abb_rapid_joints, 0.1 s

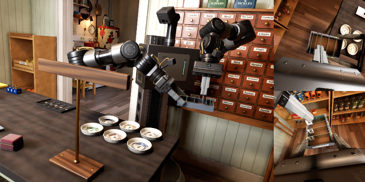R joints 84 54 -67 123 -54 -6 -78, 551 -162 169, 47 67 -58, 82 -58 0, 86. L joints 120 -3 -100 83 -65 9 -33, 580 -89 204, 38 -27 -88, -57 -82 0, 0. Torso joints 609. Camera 1209 -581 378, -92 31 -25, 30 95 10
T_ROB_R: MoveAbsJ [84.4,54.2,-67.1,122.6,-53.8,-5.8,-77.6], vmax, fine, tool0;
T_ROB_R: g_MoveTo 85.8;
T_ROB_L: MoveAbsJ [120.5,-2.6,-100.1,83.2,-64.8,9.0,-33.5], vmax, fine, tool0;
T_ROB_L: g_MoveTo 0.1;
Set_torso [609.3];

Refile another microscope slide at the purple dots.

T_ROB_R: MoveAbsJ [84.3,54.2,-67.1,122.6,-53.7,-5.8,-77.6], vmax, fine, tool0;
T_ROB_R: g_MoveTo 76.1;
T_ROB_L: MoveAbsJ [120.2,-2.5,-100.2,83.8,-64.6,8.5,-33.2], vmax, fine, tool0;
T_ROB_L: g_MoveTo 3.1;
